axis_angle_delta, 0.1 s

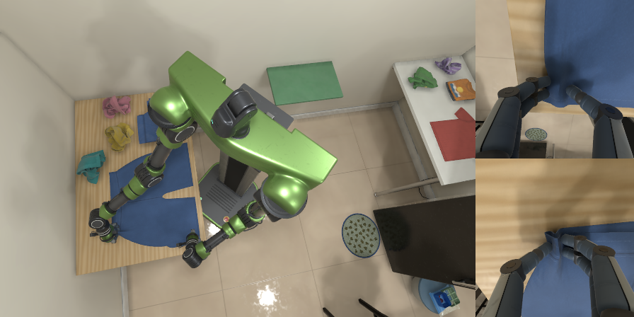R 624 -307 18, -1 -1 -100, -67 -74 1, 13, tips 0 -12 146, 12 18 146, -12 18 146. L 393 61 17, 0 0 -100, -69 -72 0, 24, tips 0 27 145, 12 -14 146, -12 -15 146. Base. Camera 294 127 1524, -28 -11 -95, -61 79 9

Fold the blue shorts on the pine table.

right position: -0.2 -0.1 -0.4; rotation: 0.99 -0.13 0.00 0.3; gripper: 0.4; thumb: 0.0 0.6 -0.1; index: 0.0 -0.5 0.0; middle: 0.0 -0.5 0.0
left position: -0.3 -0.1 -0.3; rotation: 0.83 0.52 0.19 0.2; gripper: 2.2; thumb: 0.0 0.2 0.1; index: 0.0 0.5 0.0; middle: 0.0 0.4 0.0
base: 0.0 0.0 0.0
